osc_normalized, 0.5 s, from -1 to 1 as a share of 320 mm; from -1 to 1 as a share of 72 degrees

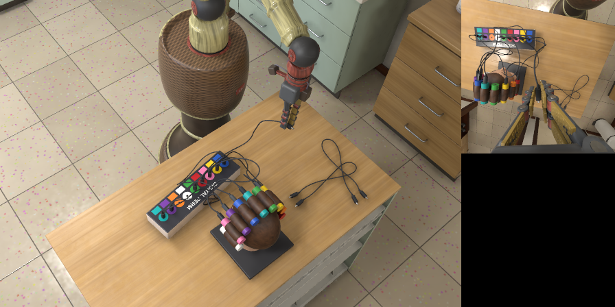R 582 -326 1226, 0 -10 -100, 2 99 -10, 12. Base. Camera 959 -1203 2437, -31 46 -83, 81 58 2

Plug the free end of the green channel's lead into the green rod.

[-0.085, -0.390, -0.160, -0.105, 0.001, -0.144, 1.00, 0.000, 0.000, 0.000]
